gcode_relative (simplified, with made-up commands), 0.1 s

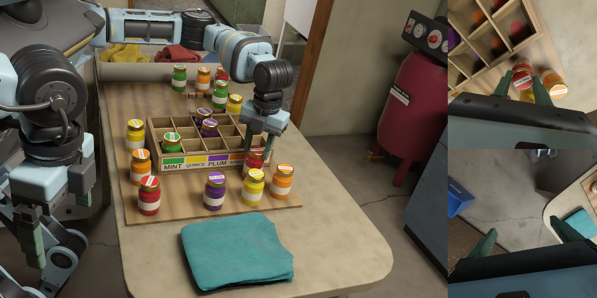R 379 -323 1039, 0 0 -100, 0 100 0, 110. L 595 221 874, 0 0 -100, 97 -26 0, 42. Base. Camera 625 -697 1470, -10 83 -55, 97 21 13

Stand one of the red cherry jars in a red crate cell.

T2 G91 G1 X-0.1 Y1.2 Z17.3 A0.0 B0.0 C0.0 S34.2
